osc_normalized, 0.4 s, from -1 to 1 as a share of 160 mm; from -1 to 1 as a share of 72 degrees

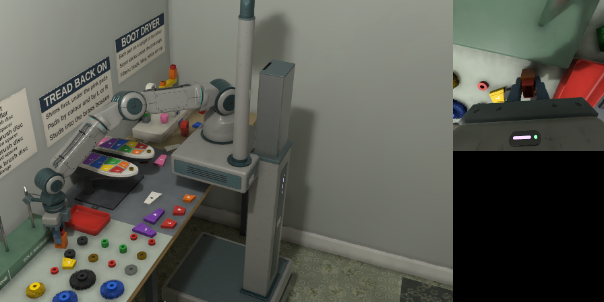R 372 616 40, -1 0 -100, 34 -94 -1, 26. Base. Camera -612 1588 1174, 32 -79 -52, -92 -39 3

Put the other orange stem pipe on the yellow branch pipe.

[0.003, -0.013, 0.231, -0.001, 0.001, -0.010, 0.99, 0.000, 0.000, 0.000]
